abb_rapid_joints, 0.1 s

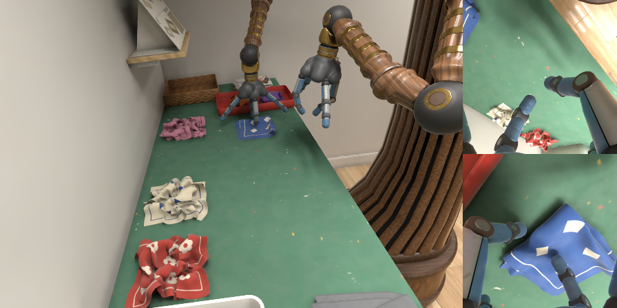R joints 46 79 -130 102 68 -54 -24, 571 -238 30, 0 1 -100, -2 100 1, 63, tips 0 -41 179, 146 0 157, 0 42 179, -146 0 157. L joints 63 45 -116 142 27 -109 76, 421 110 199, 26 1 -97, -97 -1 -26, 26, tips 0 23 179, 146 0 157, 0 -23 179, -146 0 157. Torso joints 478. Base. Camera 705 1048 644, -1 -85 -52, -99 7 -10
T_ROB_R: MoveAbsJ [45.6,79.3,-129.9,101.9,67.8,-53.9,-23.8], vmax, fine, tool0;
T_ROB_R: g_MoveTo 63.1;
T_ROB_R: Set_thumb [0.0,-41.0,178.8];
T_ROB_R: Set_index [145.9,0.2,157.4];
T_ROB_R: Set_middle [-0.4,41.7,179.3];
T_ROB_R: Set_ring [-145.9,0.4,157.4];
T_ROB_L: MoveAbsJ [62.6,45.3,-115.7,142.3,27.5,-108.8,76.3], vmax, fine, tool0;
T_ROB_L: g_MoveTo 26.0;
T_ROB_L: Set_thumb [0.0,22.9,178.8];
T_ROB_L: Set_index [145.8,0.2,157.4];
T_ROB_L: Set_middle [-0.1,-22.6,179.0];
T_ROB_L: Set_ring [-145.9,-0.1,157.3];
Set_torso [478.3];
Set_base [0.0,0.0,0.0];

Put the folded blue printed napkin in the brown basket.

T_ROB_R: MoveAbsJ [45.4,78.6,-130.1,101.1,67.3,-53.6,-23.8], vmax, fine, tool0;
T_ROB_R: g_MoveTo 62.9;
T_ROB_R: Set_thumb [0.0,-41.7,178.8];
T_ROB_R: Set_index [146.5,0.2,157.9];
T_ROB_R: Set_middle [0.3,41.3,178.9];
T_ROB_R: Set_ring [-146.2,0.4,157.2];
T_ROB_L: g_MoveTo 25.9;
T_ROB_L: Set_thumb [0.0,22.5,179.6];
T_ROB_L: Set_index [145.8,0.2,157.3];
T_ROB_L: Set_middle [-0.1,-23.1,178.9];
Set_base [0.1,0.1,0.0];
